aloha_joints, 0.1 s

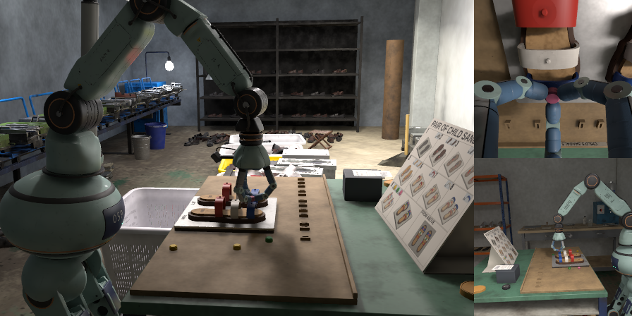R joints 8 32 105 1 38 -70, 481 -69 934, 0 0 -100, 49 87 0, 13, tips 0 -15 131, 12 7 131, -12 7 131. Torso joints 309. Base. Camera 593 -1249 1299, -12 97 -21, 99 12 -1
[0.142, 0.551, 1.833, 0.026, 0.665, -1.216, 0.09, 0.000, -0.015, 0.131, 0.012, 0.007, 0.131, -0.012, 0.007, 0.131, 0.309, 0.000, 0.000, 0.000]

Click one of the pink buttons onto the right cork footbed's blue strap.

[0.142, 0.558, 1.834, 0.026, 0.657, -1.217, 0.00, 0.000, -0.012, 0.130, 0.008, 0.005, 0.129, -0.008, 0.004, 0.128, 0.309, 0.000, 0.000, 0.000]
